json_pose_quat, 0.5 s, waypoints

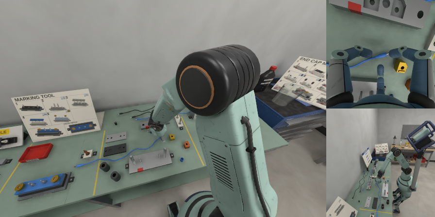R 438 112 43, 29 -8 -95, -31 -95 -1, 42, tips 0 -29 132, 25 15 132, -25 14 133. Base. Head -15 45. Camera 49 189 673, 68 -18 -71, -26 -97 0
{"arm": {"position": [0.438, 0.112, 0.043], "rotation": [0.019, 0.976, -0.154, 0.154], "gripper": 0.042, "thumb": [0.000, -0.029, 0.132], "index": [0.025, 0.015, 0.132], "middle": [-0.025, 0.014, 0.133]}, "base": [0.000, 0.000, 0.000], "head": [-0.260, 0.785]}

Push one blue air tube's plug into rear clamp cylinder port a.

{"arm": {"position": [0.418, 0.124, 0.051], "rotation": [0.162, 0.936, -0.258, 0.173], "gripper": 0.032, "thumb": [0.000, -0.027, 0.133], "index": [0.022, 0.013, 0.133], "middle": [-0.022, 0.013, 0.132]}}
